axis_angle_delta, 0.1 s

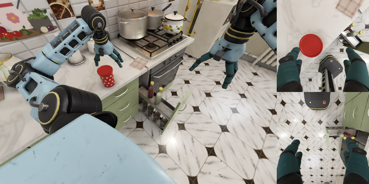R 516 95 1113, 0 0 -100, 0 100 0, 112, tips 19 -66 131, 19 66 131, -19 66 131, -19 -66 131. L 310 522 1041, 14 15 -98, 69 -72 -2, 112, tips 19 66 131, 19 -66 131, -19 -66 131, -19 66 131. Camera 104 59 1385, 42 46 -79, 74 -68 0

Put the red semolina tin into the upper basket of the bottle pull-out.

right position: 0.0 0.0 0.0; rotation: 0.45 -0.74 -0.50 0.1
left position: -2.1 2.7 -1.4; rotation: 0.16 -0.21 0.96 10.1
